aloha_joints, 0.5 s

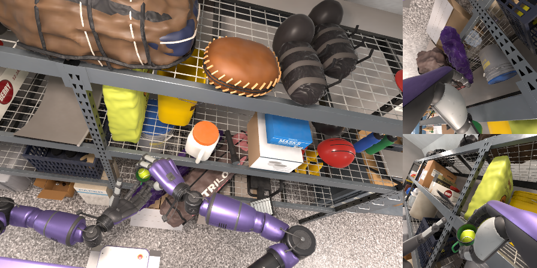R joints 107 60 -114 138 11 -26 96, 622 -93 1208, 28 53 -80, 66 50 56, 66, tips 27 33 217, 41 125 219, 11 125 219, -17 75 98, -39 74 89. L joints 48 28 -95 130 -31 -73 -84, 617 -31 1083, 86 -31 40, -27 39 88, 168, tips 23 53 200, 37 -167 219, 7 -226 209, -26 -219 199, -56 -198 168. Torso joints 567. Camera 163 -181 2442, 52 -14 -85, 6 -98 20
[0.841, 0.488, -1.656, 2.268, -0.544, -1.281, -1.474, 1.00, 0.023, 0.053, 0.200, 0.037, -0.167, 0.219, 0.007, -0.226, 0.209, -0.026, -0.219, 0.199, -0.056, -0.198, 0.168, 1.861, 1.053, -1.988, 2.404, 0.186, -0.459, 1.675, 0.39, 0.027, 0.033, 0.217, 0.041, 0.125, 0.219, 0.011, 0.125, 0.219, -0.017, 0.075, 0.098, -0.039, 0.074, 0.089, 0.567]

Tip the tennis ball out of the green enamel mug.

[0.842, 0.487, -1.655, 2.269, -0.545, -1.282, -1.475, 1.00, 0.023, 0.053, 0.199, 0.037, -0.167, 0.219, 0.007, -0.226, 0.209, -0.026, -0.218, 0.199, -0.056, -0.198, 0.169, 1.619, 1.011, -1.975, 2.395, -0.191, -0.450, 1.557, 0.30, 0.028, 0.066, 0.210, 0.039, 0.110, 0.216, 0.010, 0.109, 0.214, -0.018, 0.076, 0.097, -0.038, 0.073, 0.089, 0.566]
